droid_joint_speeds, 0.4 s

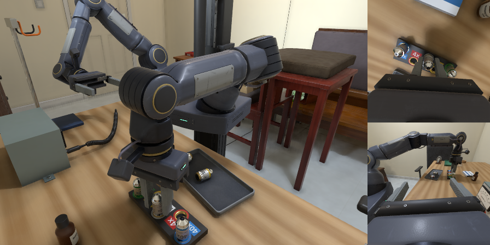R joints 12 37 4 105 65 76 36, 445 -44 150, -4 100 -7, 100 4 7, 110. L joints 28 62 54 48 114 -89 -161, 635 333 37, 0 0 -100, 15 -99 0, 29. Torso joints 363. Camera 861 565 370, -72 -53 -45, -59 81 -1

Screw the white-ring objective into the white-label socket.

[0.00, 0.00, 0.00, 0.00, 0.00, 0.00, 0.00, 0.00, -0.06, -0.06, -0.22, -0.01, 0.19, 0.07, 2.16, 0.73, 0.000]
